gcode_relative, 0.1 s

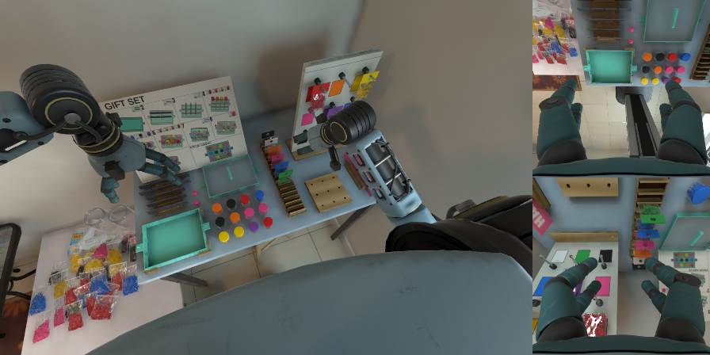R 460 -279 220, 50 0 -87, 0 100 0, 61, tips 19 -39 131, 19 38 131, -19 38 131, -19 -38 131. L 414 156 312, 0 0 -100, 0 -100 0, 112, tips 19 66 131, 19 -66 131, -19 -66 131, -19 66 131. Base. Camera 116 -22 723, 47 -16 -87, -32 -95 0

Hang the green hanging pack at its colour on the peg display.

T1 G91 G1 X-7.1 Y13.5 Z-22.6 A0.0 B0.0 C0.0 S62.9
T2 G91 G1 X0.0 Y0.4 Z-0.1
